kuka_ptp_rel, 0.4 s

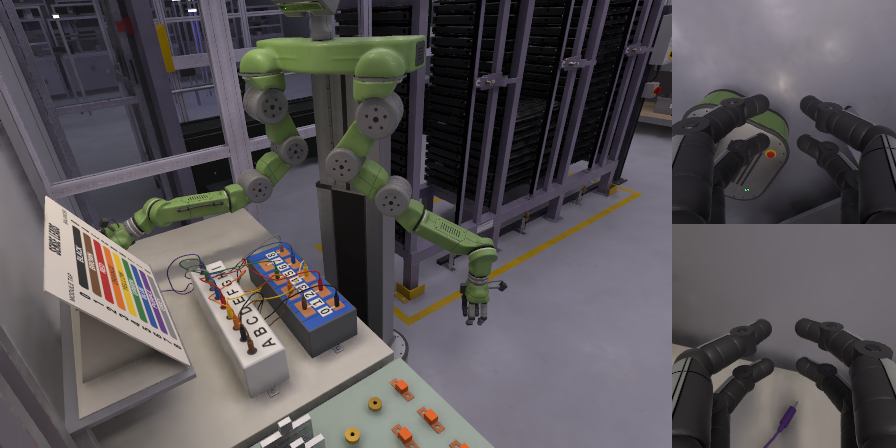R joints 28 -21 63 54 -2 -32 84, 618 -505 973, 79 -51 -35, -37 -84 39, 18, tips 19 -17 147, 18 17 147, -18 17 147, -18 -17 147. L joints 105 -36 78 23 159 76 -98, 4 490 669, 0 1 -100, 89 47 0, 24, tips 18 20 146, 18 -20 147, -18 -20 147, -18 20 147. Torso joints 736. Base. Camera 1040 661 1586, -73 -48 -49, -52 85 -6

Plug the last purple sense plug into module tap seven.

R: PTP_REL {A1 -0.28, A2 3.87, A3 -8.92, A4 -0.16, A5 -17.04, A6 -1.46, A7 35.75}
R: GRIP(17.5)
L: PTP_REL {A1 -0.02, A2 0.11, A3 -0.07, A4 -0.05, A5 -0.01, A6 0.00, A7 0.02}
L: GRIP(23.3)
